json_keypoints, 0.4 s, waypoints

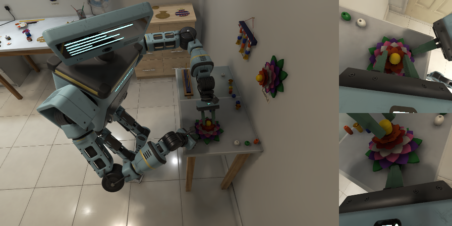R 533 -16 25, 43 65 -62, 84 -55 0, 0. L 580 57 84, 26 -53 -80, -90 -44 0, 40. Base. Camera 606 -534 881, -24 58 -78, 94 33 -5
{"right": {"points": [481.8, -94.0, 99.6, 524.9, -10.2, 24.7, 541.6, -21.2, 24.7]}, "left": {"points": [548.2, 120.5, 180.4, 552.7, 43.3, 83.9, 606.9, 69.8, 84.1]}, "base": [0.0, 0.0, 0.000]}

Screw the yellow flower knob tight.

{"right": {"points": [482.2, -93.5, 95.0, 524.6, -10.4, 18.9, 541.3, -21.3, 18.9]}, "left": {"points": [554.6, 109.2, 186.5, 552.3, 44.9, 80.9, 606.5, 71.3, 80.8]}, "base": [-0.2, 0.2, 0.000]}
